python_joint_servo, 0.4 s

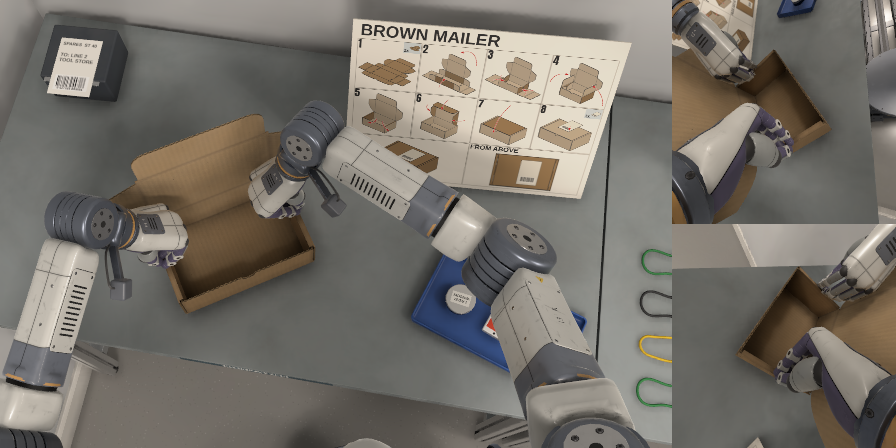R joints 51 13 -54 66 65 -81 -58, 571 -39 85, 4 -24 -97, -11 96 -24, 0, tips 11 35 126, 20 40 121, 5 45 121, -12 47 122, -27 49 109. L joints 41 31 -41 84 65 -85 -51, 544 179 102, -3 24 -97, -12 96 24, 0, tips 14 -41 124, 21 -50 125, 4 -50 125, -12 -51 122, -28 -53 109. Torso joints 840. Camera 129 4 1245, 32 -9 -94, -29 -96 -1
right.servo_j([0.894, 0.224, -0.948, 1.154, 1.135, -1.415, -1.016])
right.gripper.move(0.000)
right.move_thumb(0.011, 0.035, 0.126)
right.move_index(0.020, 0.040, 0.121)
right.move_middle(0.005, 0.045, 0.121)
right.move_ring(-0.012, 0.047, 0.122)
right.move_little(-0.027, 0.049, 0.109)
left.servo_j([0.714, 0.536, -0.722, 1.465, 1.140, -1.485, -0.893])
left.gripper.move(0.000)
left.move_thumb(0.014, -0.041, 0.124)
left.move_index(0.021, -0.050, 0.125)
left.move_middle(0.004, -0.050, 0.125)
left.move_ring(-0.012, -0.051, 0.122)
left.move_little(-0.028, -0.053, 0.109)
torso.move(0.840)

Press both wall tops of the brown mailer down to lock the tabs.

right.servo_j([0.883, 0.218, -0.950, 1.101, 1.138, -1.393, -1.056])
right.move_thumb(0.015, 0.048, 0.122)
right.move_index(0.020, 0.044, 0.124)
right.move_middle(0.005, 0.049, 0.124)
right.move_ring(-0.013, 0.047, 0.122)
left.servo_j([0.709, 0.516, -0.734, 1.415, 1.128, -1.458, -0.920])
left.move_thumb(0.015, -0.044, 0.123)
left.move_index(0.021, -0.049, 0.124)
left.move_middle(0.004, -0.050, 0.124)
left.move_ring(-0.012, -0.052, 0.122)
torso.move(0.839)
